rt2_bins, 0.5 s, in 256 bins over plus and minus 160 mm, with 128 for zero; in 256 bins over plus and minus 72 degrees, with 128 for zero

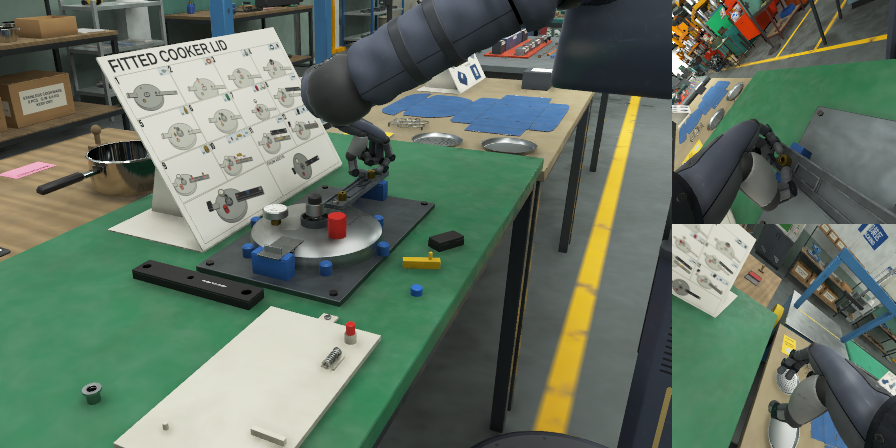R 419 -436 312, 0 0 -100, 100 0 0, 40, tips 15 19 124, 24 75 125, 6 74 125, -10 40 66, -21 39 60. L 487 3 53, 0 1 -100, 40 92 1, 10, tips 17 -29 107, 17 -65 108, 6 -43 74, -10 -41 66, -21 -40 59. Camera -139 1005 457, 53 -75 -39, -82 -58 -1

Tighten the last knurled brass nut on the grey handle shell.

0 128 128 128 128 128 128 147 128 128 128 128 128 128 128 128 128 128 128 128 128 128 128 128 130 129 128 128 215 229 128 128 128 128 128 128 128 128 128 128 128 128 128 129 128
